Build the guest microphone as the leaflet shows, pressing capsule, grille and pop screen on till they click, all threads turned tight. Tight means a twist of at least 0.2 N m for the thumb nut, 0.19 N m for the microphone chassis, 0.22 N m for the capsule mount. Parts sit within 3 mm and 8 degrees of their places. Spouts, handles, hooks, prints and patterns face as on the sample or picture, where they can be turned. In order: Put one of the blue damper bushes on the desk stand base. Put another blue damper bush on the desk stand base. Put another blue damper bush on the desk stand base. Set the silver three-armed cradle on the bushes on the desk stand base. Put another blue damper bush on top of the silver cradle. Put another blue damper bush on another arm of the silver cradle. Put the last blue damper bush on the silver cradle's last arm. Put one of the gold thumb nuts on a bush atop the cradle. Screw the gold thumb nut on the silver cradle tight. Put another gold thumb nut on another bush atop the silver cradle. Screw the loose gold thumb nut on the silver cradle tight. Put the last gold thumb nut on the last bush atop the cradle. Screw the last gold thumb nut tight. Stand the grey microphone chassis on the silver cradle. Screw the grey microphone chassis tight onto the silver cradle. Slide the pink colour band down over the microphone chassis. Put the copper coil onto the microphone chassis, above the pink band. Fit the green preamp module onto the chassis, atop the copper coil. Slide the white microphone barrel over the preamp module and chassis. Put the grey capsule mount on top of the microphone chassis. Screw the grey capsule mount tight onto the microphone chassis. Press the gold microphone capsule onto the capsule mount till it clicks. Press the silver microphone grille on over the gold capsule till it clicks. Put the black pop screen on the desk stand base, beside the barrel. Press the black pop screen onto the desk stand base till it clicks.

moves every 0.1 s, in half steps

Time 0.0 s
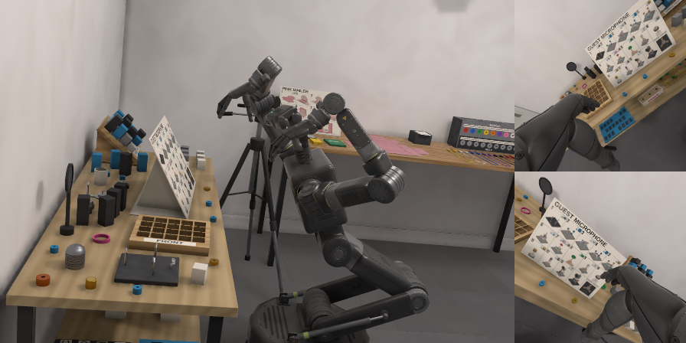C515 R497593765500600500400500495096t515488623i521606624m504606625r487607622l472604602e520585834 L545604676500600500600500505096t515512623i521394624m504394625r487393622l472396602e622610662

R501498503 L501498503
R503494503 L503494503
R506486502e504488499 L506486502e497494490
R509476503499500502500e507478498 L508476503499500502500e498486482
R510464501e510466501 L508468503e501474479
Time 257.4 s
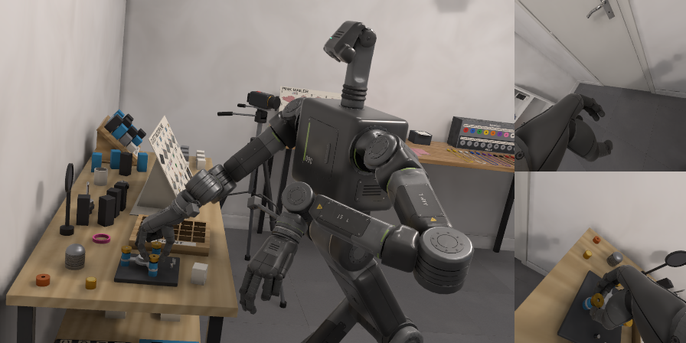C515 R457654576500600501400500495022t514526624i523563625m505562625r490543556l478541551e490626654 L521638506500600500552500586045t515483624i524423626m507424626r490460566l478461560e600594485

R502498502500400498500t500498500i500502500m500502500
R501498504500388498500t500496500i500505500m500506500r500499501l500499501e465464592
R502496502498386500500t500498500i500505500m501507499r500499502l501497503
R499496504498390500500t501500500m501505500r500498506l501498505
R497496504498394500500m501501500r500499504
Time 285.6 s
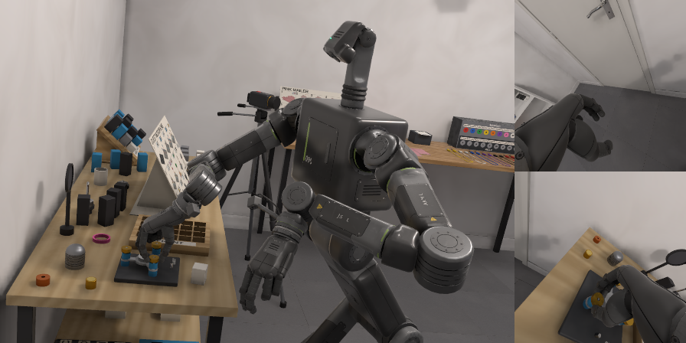C515 R458655576500600499400500501018t513530624i523563626m506562624r490543556l478542551e481617656 L521638506500600500552500586045t515483624i524423626m507424626r490460566l478461560e600594485

R500498500502536500500
R500498500502514500500
hold
Rt506520493m500494498
Rt505515495i499491497m500496498
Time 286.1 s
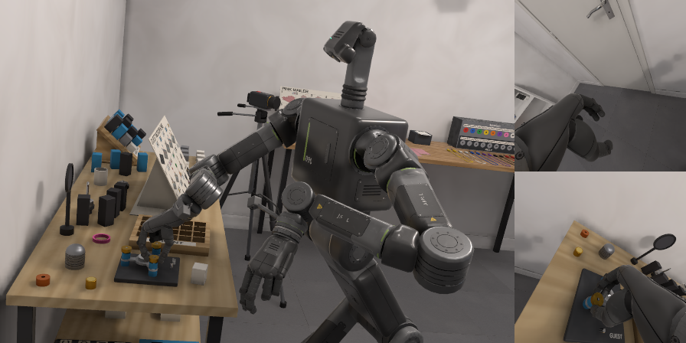C515 R458655576499600500402499517018t514530624i523563626m506562625r490543556l478542551e483618651 L521638506500600500552500586045t515483624i524423626m507424626r490460566l478461560e600594485

R500498498500494498500t502505499i500497499m500499499
R500498498500486498500t500499500i500501500m500501500
R500498498500468498500t500499500m500501500e487488524
R500498498502448500500t500498500i500502500m500502500
R500500500502422500500t500498500i500502500m500502500
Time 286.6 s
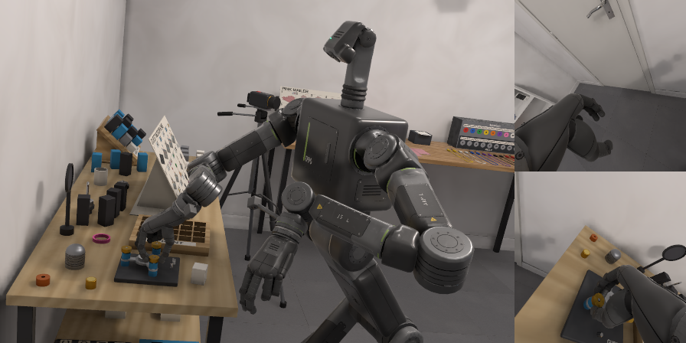C515 R458655576500600500400500496023t514527624i523565626m505565625r490543556l478542551e481616656 L521638505500600500552500586045t515483624i524423626m507424626r490460566l478461560e600594485

R502500502500400498500t501496500i500506500m500504500r500499501l500499501e474468585
R501498506500388498500t501497500i500504500m501504500r500499502
R501498506500388500500r500498506l500499504
R501498506500392500500r500499504
R499498504498398500500i500499499l501499506
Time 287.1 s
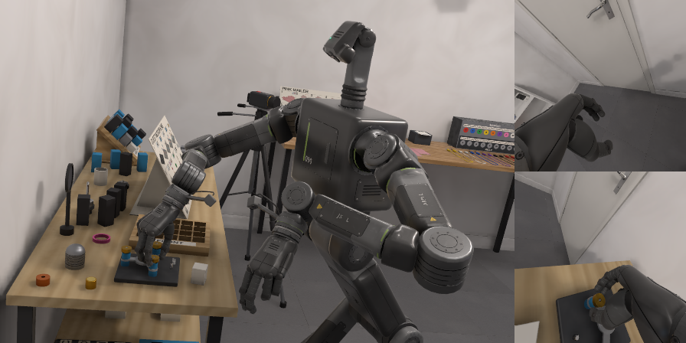C515 R458655576500600501436500423031t515524624i523570626m506569625r490541560l478540553e475607675 L521638506500600500552500586045t515483624i524423626m507424626r490460566l478461560e600594485

R497498504498406500500r500498503
R495498503498416500500r500498504l501499504
R497498504500420498500
R498498502500420498500t500501500r500500502
R500498502500412500500r500501501
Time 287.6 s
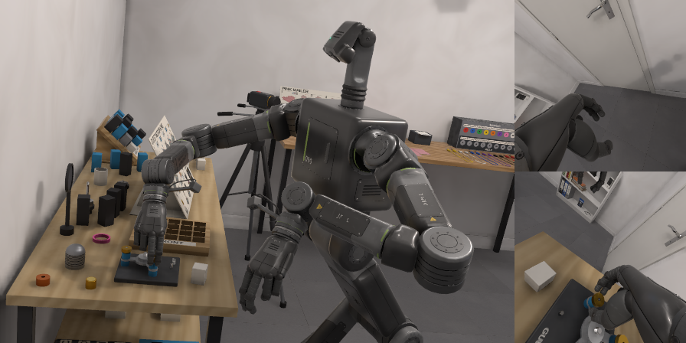C515 R458655576500600501517501401030t515524624i523569625m506570625r490539565l479539559e471599674 L521638506500600500552500586045t515483624i524423626m507424626r490460566l478461560e600594485

R500498502498406500500r500501501
R500498502500396500500
R500498502500390500500
R500498502500386500500
R502498502500390500500e516466371
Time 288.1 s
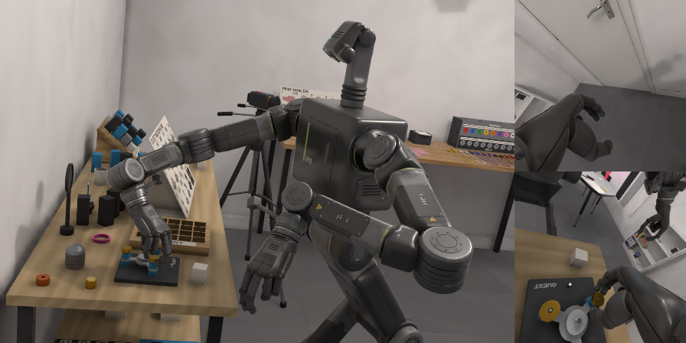C515 R457655577500600500584500445030t515525624i523569625m506570625r490540566l479539559e472597650 L521638506500600500552500586045t515483624i524423626m507424626r490460566l478461560e600594485

R502496502500410500500
R499496504502434502500
R499498506502462502500
R499498504
hold
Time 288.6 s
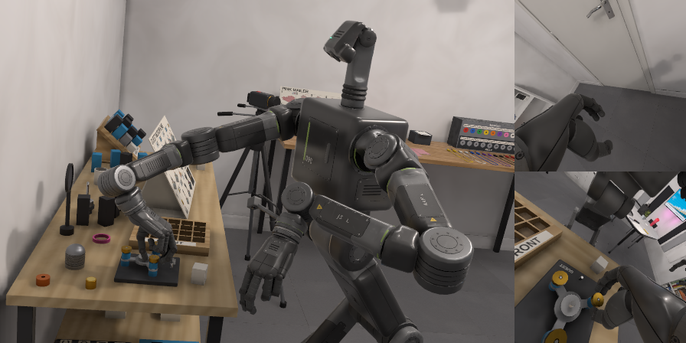C515 R457655577500600500600500503030t515525624i523569625m506570625r490540566l479539559e475592633 L521638505500600500552500586045t515483624i524423626m507424626r490460566l478461560e600594485

hold
R502498502500494500500t500503500i500499500m500498500
R502498500500490500500t500505500i500496500m500492500
R502498500500492500500m500496500
Rt500504500i500496500m500496500
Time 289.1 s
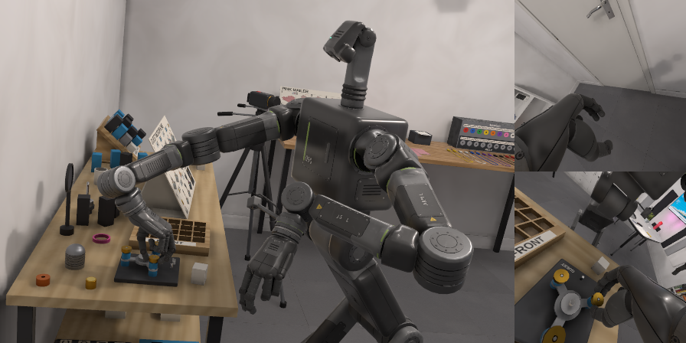C515 R457655576500600500600500508022t515528624i523566625m506565625r490540566l479539559e476592631 L521638505500600500552500586045t515483624i524423626m507424626r490460566l478461560e600594485

Rt500499500i500496500m500501500
R499498504500504500500t500505499i500499500m500498499
R499498504500520500500t501515495i499495498m499493497r500501498l500500498
R502500502500542500500t502520493i499492497m499490496r500500497l501500497
R502500502500570500500t502517495r500500497e476518588
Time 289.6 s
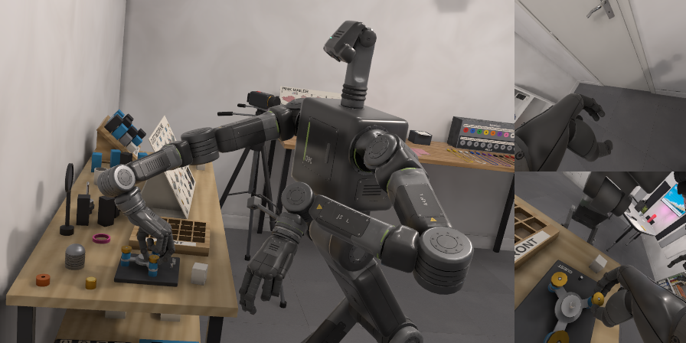C515 R457655576500600500600500498019t514531624i524565625m506565625r490541564l479539558e475593635 L521638505500600500552500586045t515483624i524423626m507424626r490460566l478461560e600594485

R504498503498590502500t503517495i499491498m500491497r500500497l501501497
R504498503498600500500t502519494i498491497m500491497r500500497
R504498503498604500500t503522493i498490497m500490497r500500497l500500498
R502498500500602500500t503525491i498489497m500489496r500500497l500500498e498514603
R502498500498600500500i498488496l500500498
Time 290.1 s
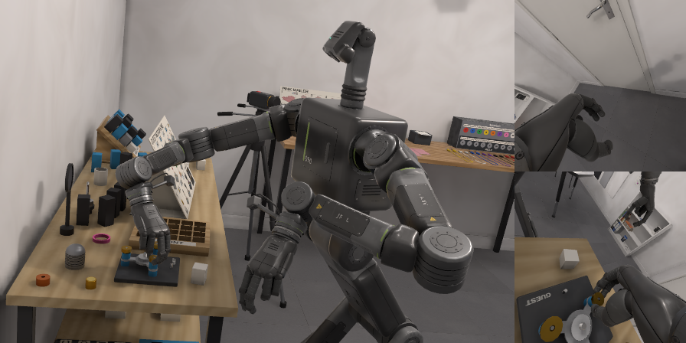C515 R457655577499600500567501426018t515531624i524564625m506563625r490540560l479540554e471599663 L520638506500600500552500586045t515483624i524423626m507424626r490460566l478461560e600594485

R504498501498592500500m500488495r500501498l500501498
R502498500498582500500
R502498498498574500500
R502498498498572500500t505525490r499501499l500501499
R502498498500572498500
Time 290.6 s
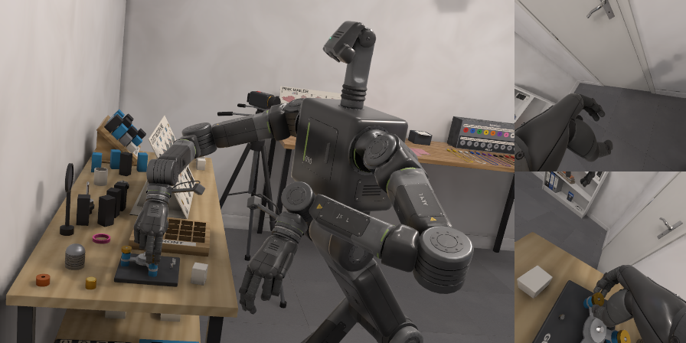C515 R458655577499600500493500400018t513531624i524563625m506563625r490541557l479541552e472599677 L521638506500600500552500586045t515483624i524423626m507424626r490460566l478461560e600594485

R502498498500574498500
R500498498500580500500t507525491r500501499
R498498500500588500500e512532473
R498498500500596500500t509525491r500501499
R498498502502602500500t511526491i498490497
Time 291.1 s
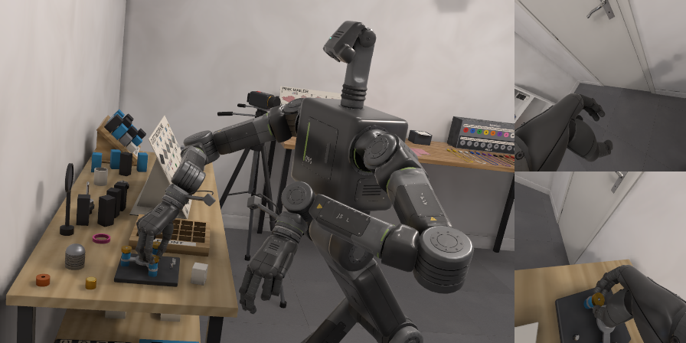C515 R458655576500600500428500431017t510531624i524562624m507563625r490542556l478541551e475606673 L521638506500600500552500586045t515483624i524423626m507424626r490460566l478461560e600594485

R498498502502606500500
R498498502502604500500e518532412
R500498502502588500500t514526490
R500498502502566500500
R499498504502538500500t518526490m499486494
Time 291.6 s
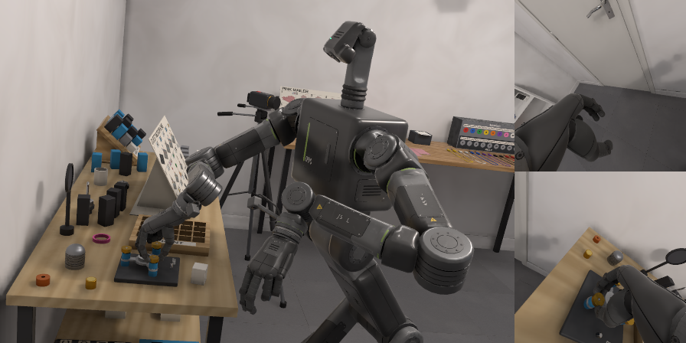C515 R458655576500600499400500496016t507532623i524561624m507564625r490543556l478541551e479614656 L521638505500600500552500586045t515483624i524423626m507424626r490460566l478461560e600594485

hold
Rt520526490
hold
Rt521526489i497490496
hold
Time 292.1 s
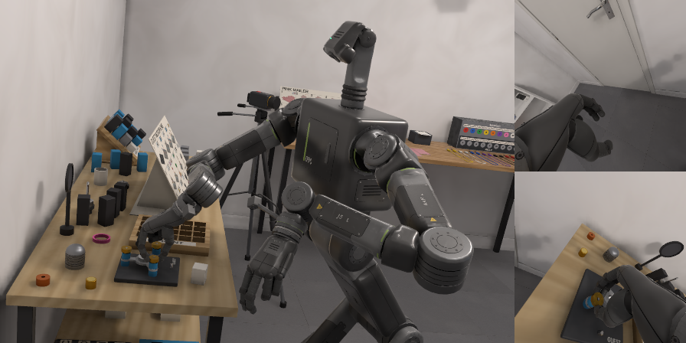C515 R458655577500600500400500507016t508532623i524563625m507563625r490543556l478541551e480614654 L521638506500600500552500586045t515483624i524423626m507424626r490460566l478461560e600594485

R500498498500500500500t510513496i498494498m499493497
R499498496500494500500t498500500i500499500m500502501
R501496496500480498500t499499500m501503500
R500498498500464498500t500499500i500501500m501503500
R500498500500440500500t501499500i500502500m501502500e483480552
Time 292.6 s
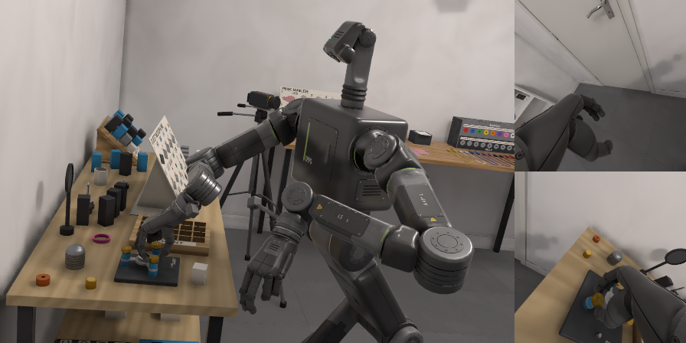C515 R458655576500600500400500493021t506529623i524563625m507566625r490543556l478541551e479613657 L521638505500600500552500586045t515483624i524423626m507424626r490460566l478461560e600594485

R502498502500416500500t501498500i500503500m500503500
R502498502500410500500t505495500i500504500m500504500r500500503l500499502
R501498504498426500500t507495501m499502500r500499504l501498505e486470557
R500498502498452500500t506497501i500502500r500498507l500499504
R500498502498478500500
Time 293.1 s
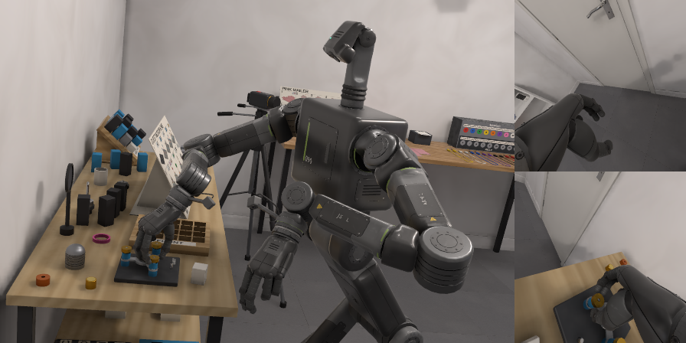C515 R458655576499600500424500435030t513523624i524568625m507569625r490541561l478540555e475606672 L521638506500600500552500586045t515483624i524423626m507424626r490460566l478461560e600594485

Rt502501500r500501503l500500502
Ri500501500r500500502
R502498502500500500500r500500502
Rt500505500i500496500m500495500r500499502l501499503
Ri500492500
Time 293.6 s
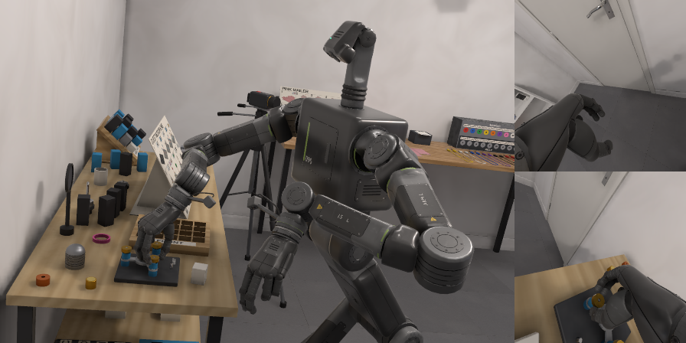C515 R458655576499600500426500432025t515527624i524567625m507566625r490541566l479539559e475606672 L521638506500600500552500586045t515483624i524423626m507424626r490460566l478461560e600594485

Rt500504500i500496500m500495500
Rt500499500i500496500m500495500
Rt501505499i499499500m500497499
R500500502t502517495i498494498m499493496r500500498l500501498
Rt503527491i498490496m499489494r500500497l501500497
Rt503527490i499489496m499488494r500500497l501500497
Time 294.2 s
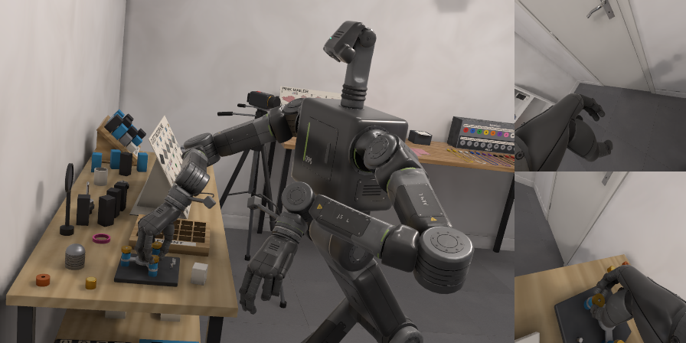C515 R458655576500600500426500432017t515530624i523561624m506564625r490540564l479539557e475606672 L521638506500600500552500586045t515483624i524423626m507424626r490460566l478461560e600594485

Rt503527490m499487495r500500497l501500497
Rr500500497
Rr500500497l500500498
Rm500486494r500500497l500500498
hold
Rr500501497l500501498
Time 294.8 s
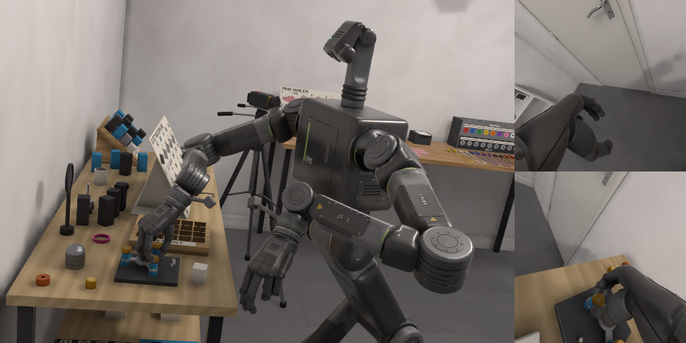C515 R458655576499600500426500432017t515530624i524560624m506564625r490540559l479539553e475606672 L521638506500600500552500586045t515483624i524423626m507424626r490460566l478461560e600594485

R498498502500512500500
R498498502500532500500
R498498502500560500500
R498498502500588500500r499501499l500501499e516530429
R498498502500594500500
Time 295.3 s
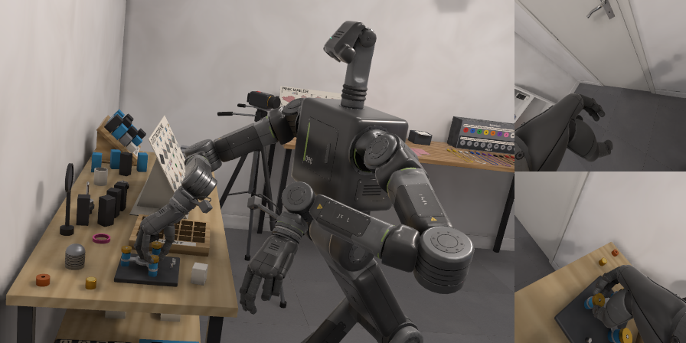C515 R458655576500600500406500465016t510531623i525559624m506564625r490541557l479541552e477611664 L521638506500600500551500586045t515483624i524423626m507424626r490460566l478461560e600594485

R495498503500578500500
R497498506500552500500t514526490m500484493r500502499l500501500
R497498508502526500500
R497498508502508500500t519526491i497495498
R497498510
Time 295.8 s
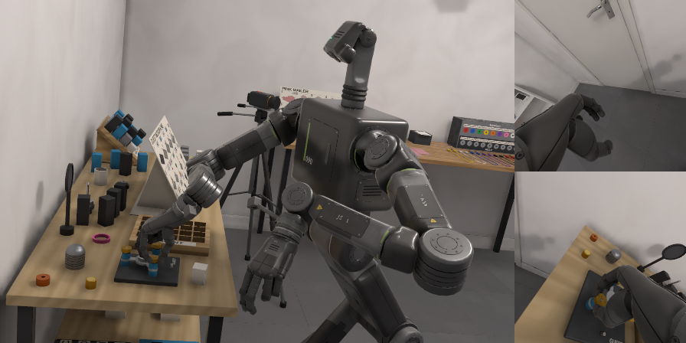C515 R458655575500600500400500504014t512532623i524556623m508566625r490543556l478542551e480614654 L521638505500600500551500586045t515483624i524423626m507424626r490460566l478461560e600594485

Rt508524490m498482492
Rt504512496i499498499m499490497
R496494512t499500500i500499500m500499500
Rt500499500i501500500m500501500
R499494510t500499500i500500499m500502500
R501488506t499500499i500501499m500503500
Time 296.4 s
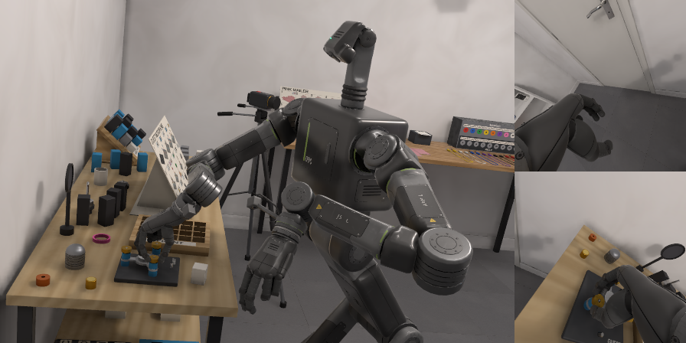C515 R457655576500600500400500505020t515528624i525559624m508567625r490543556l478542551e480614654 L520638506500600500552500586045t515483624i524423626m507424626r490460566l478461560e600594485

R501476504t499500499i499501499m500503500
R502452500500496500500t499493500i500510501m500508500r500498504l501498502e484476498
R502428500500490500500t500489501i499516502m499510500r500499503l500499503
R502410500500484500500m499506500r500498507l501498505
R500400502500478498500t501495500r500500504l500499504
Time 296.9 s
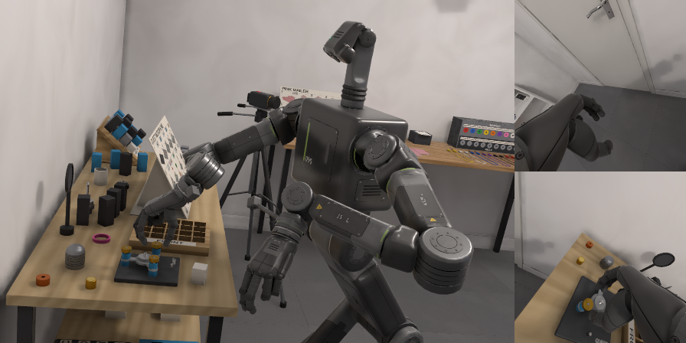C515 R458641576499600500400499499042t514519624i524574625m507577626r490542560l478540554e476608654 L521638506500600500552500586045t515483624i524423626m507424626r490460566l478461560e600594485

R500394502500476500500r500500504
R500392502500474500500i500501500r500500502l500500502e473444504
R502394502500474500500r500500502e473438504
R500394502500474500500i500501500l501500502e470418510
R502396502500474500500r500499501e469396518
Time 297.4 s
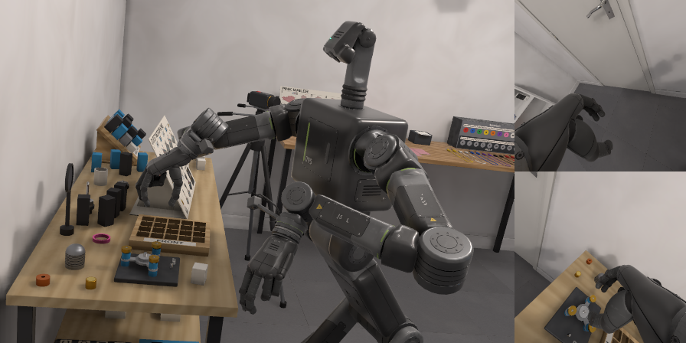C515 R457614576499600500403499476045t515517624i524576625m507577626r490541565l478539558e469593655 L521638506500600500552500586045t515483624i524423626m507424626r490460566l478461560e600594485

R502398502500474500500r500499501e472386524
R501410504500476498500r500499501e483414518
R500430502500482498500e493452507
R500454502498488500500e497476504
R500478502
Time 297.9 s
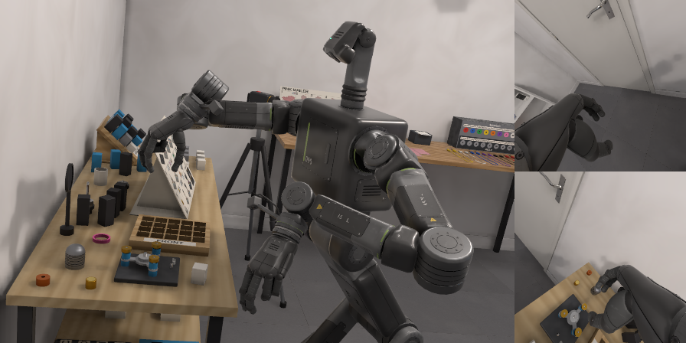C515 R458594576500600500409500459045t515517624i524577625m507577626r490540566l479540559e465574659 L521638506500600500552500586045t515483624i524423626m507424626r490460566l478461560e600594485

hold
hold
hold
B500498496
B499493485
B498486468
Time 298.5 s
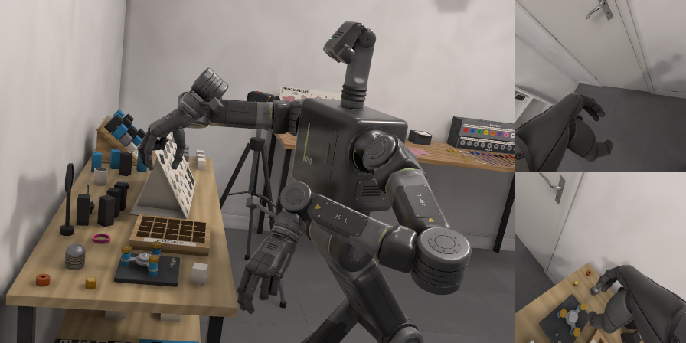C515 R457593578499600500408500460045t515517624i524577625m507577626r490540566l479540559e466574662 L519638507500600500553500585045t515483624i524423626m507424626r490460566l478461560e598594485

B498479452
B497473439
B496469432
B495467429
B496469431
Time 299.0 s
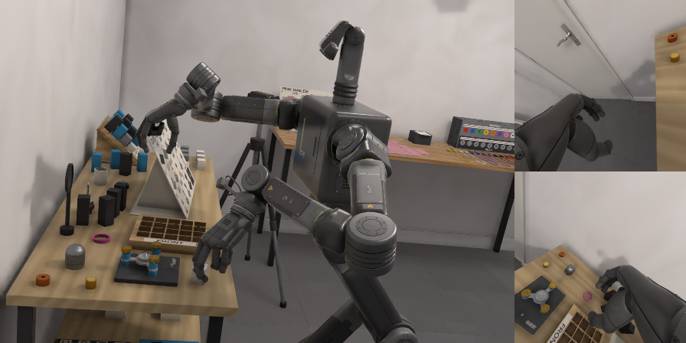C515 R448593619500600500402500481045t515517624i524577625m507577626r490540566l479540559e475574698 L493638536500600500570500571045t515483624i524423626m507424626r490460566l478461560e566595496

B496472436
B497477447
B498483461
B499490477
B500495489
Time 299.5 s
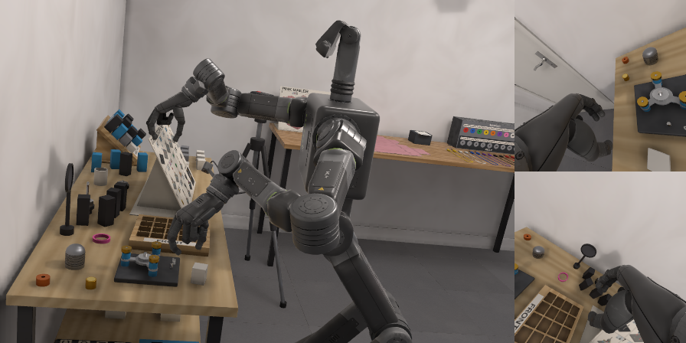C515 R448593650499600500400499498045t515517624i524577625m507577626r490540566l479540559e488574724 L479638561500600500581500559045t515483624i524423626m507424626r490460566l478461560e543594510

R503498495502500499500 B502494486
B504488472
B506481454
B507475441
B508471432
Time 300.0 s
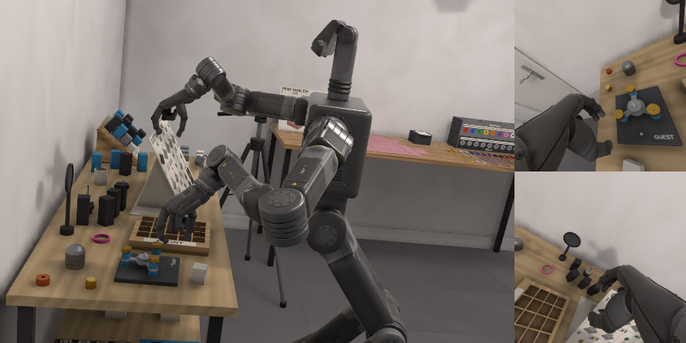C515 R449593672500600501401500510045t515517624i524577625m507577626r490540566l479540559e497574740 L468638579500600500588500548045t515483624i524423626m507424626r490460566l478461560e525595522

B508469429
B508470430
B508472435
B507477445
B505483458
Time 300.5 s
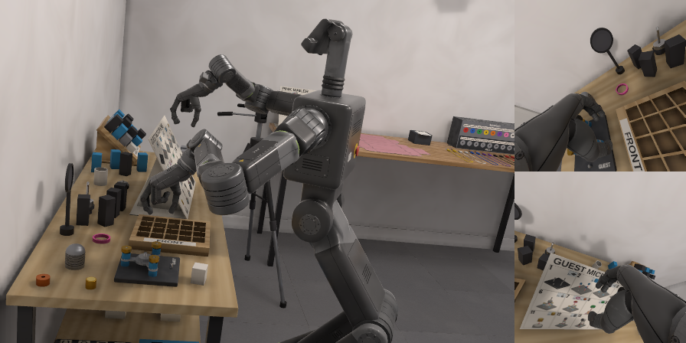C515 R456593716500600500406500534045t515517624i524577625m507577626r490540566l479540559e520573769 L453638621500600500597500526045t515483624i524423626m507424626r490460566l478461560e495594550

B503489474
hold
hold
hold
hold
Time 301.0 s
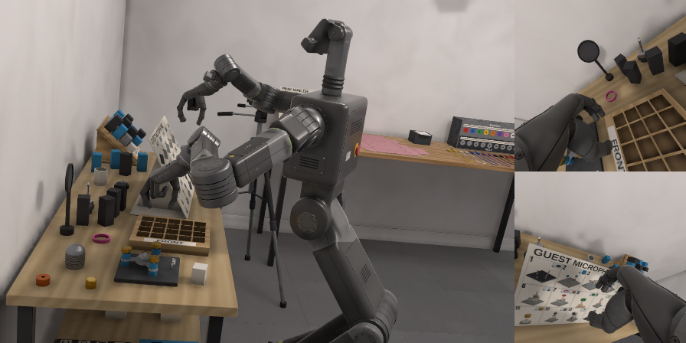C515 R459593723500600500407500538045t515517624i524577625m507577626r490540566l479540559e525573774 L451638629500600500598500521045t515483624i524423626m507424626r490460566l478461560e491594556

hold
hold
hold
hold
R502498499
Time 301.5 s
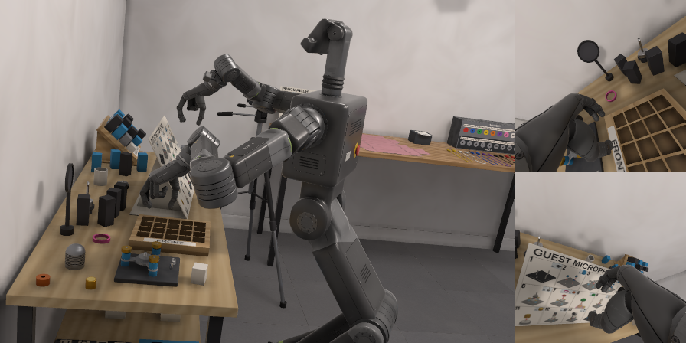C515 R459593723500600500407500538045t515517624i524577625m507577626r490540566l479540559e525574774 L451638629500600500598500521045t515483624i524423626m507424626r490460566l478461560e491594556

hold
Lt500501500i500499500m500499500
L492488509500506500500t500506500i500494500m500493500
L479476519500514500500t500512500i500488500m500488500
L455472536500526500500t500516500i500484500m500484500
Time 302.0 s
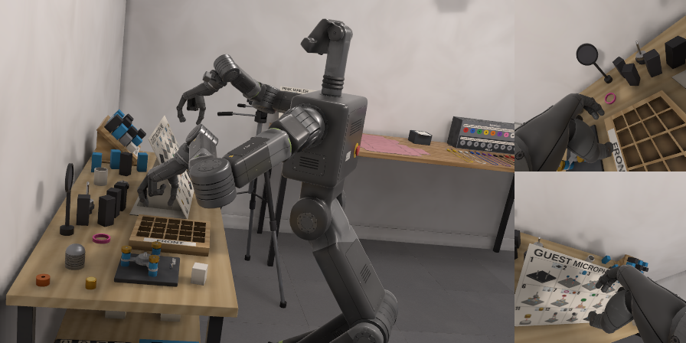C515 R459593723500600501407500538045t515517624i524577625m507577626r490540566l479540559e525573774 L449636630500600500599500517057t515489624i524417626m507417626r490460566l478461560e490594557

L430478554500536500500t500517500i500484500m500483500
L412486566500542500500t500517499i500484499m500483500
L409492568501544502500i500489498m500488499
L407494570501544502500t500506499
L407494570500542503500
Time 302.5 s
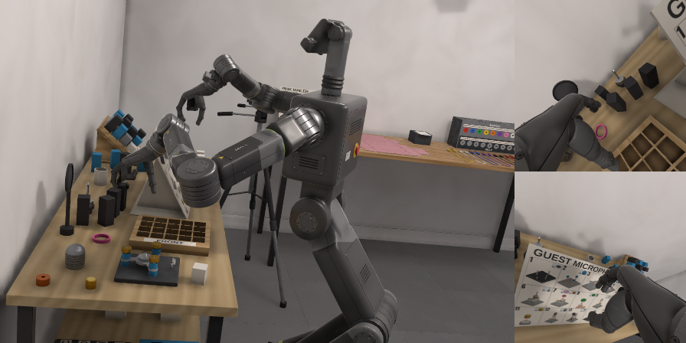C515 R459593723500600501407500538045t515517624i524577625m507577626r490540566l479540559e525573774 L430633644501600500599499485096t515511623i524396625m507395625r490459566l478461560e480599569

L408496571500542503500i500497499
L408498571501542502500e457500571
L407498570501542502500
L407498570501542502500
L409500568501544502500
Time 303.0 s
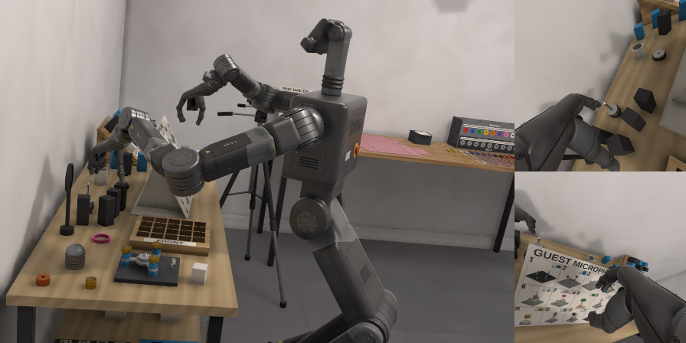C515 R459593723500600501407500538045t515517624i524577625m507577626r490540566l479540559e525573774 L403633664501600500584499446096t515512623i524396625m507394625r490459566l478461560e469599589

L412502566501542502500
L430512554501536504500
L459522535501528504500
L483524514500516503500
L495520504
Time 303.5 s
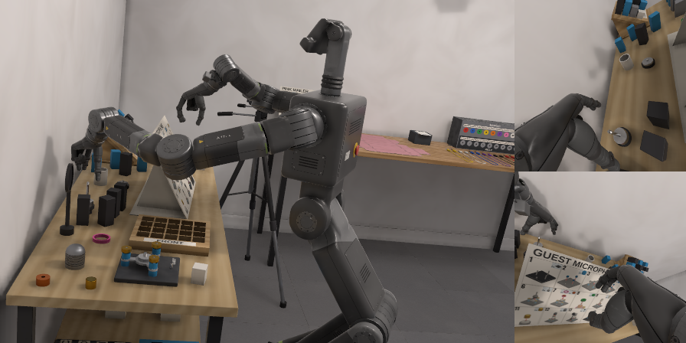C515 R459593723500600500407500538045t515517624i524577625m507577626r490540566l479540559e525573774 L387637676500600500565500424096t515512623i524396625m507394625r490459566l478461560e463596609

L500512500500502500500
hold
hold
hold
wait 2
L504498499
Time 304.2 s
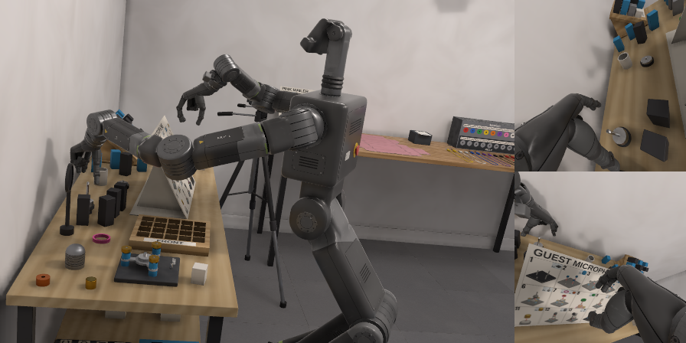C515 R459593723500600500407500538045t515517624i524577625m507577626r490540566l479540559e525573774 L387639676500600500565500424096t515512623i524396625m507394625r490459566l478461560e463597610

L506498501
hold
L503496500
hold
hold
L502514499t500495501i500504500m499505500
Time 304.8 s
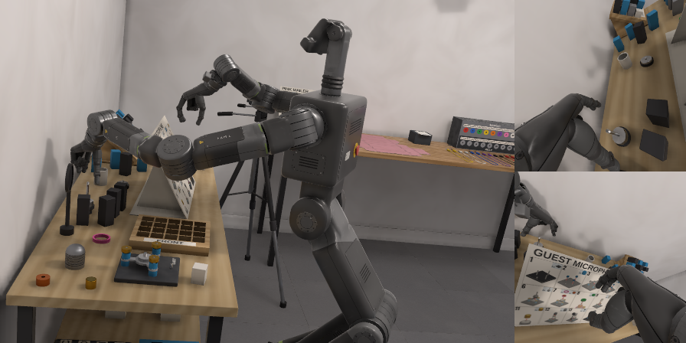C515 R459593723500600500407500538045t515517624i524577625m507577626r490540566l479540559e525573774 L387639676500600500565500424096t515512623i524396625m507394625r490459566l478461560e463597610

L502532499t500490501i500510500m499510500
L503550500t500486501i500510500m500513500
L501554502t500488501i500507499m500513500
L503556500i500508499m500512500
L503554500i500511500m500512500
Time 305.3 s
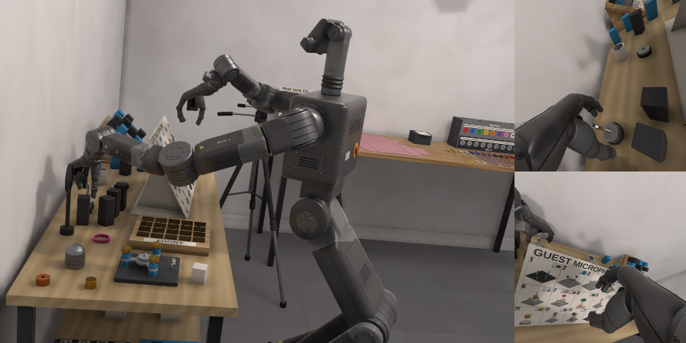C515 R459593723500600500407500538045t515517624i524577625m507577626r490540566l479540559e525573774 L387653675501600500565499424067t515495626i524412625m506413625r490459566l478461560e465601612

L503544500t500498498i500512500m500512500
L504534502t500493499i500512500m500512500
L503522500t500490500i500512500m500512500
L503516500t500489500i500510500m500505500
Lt500489500i500505500m500505500
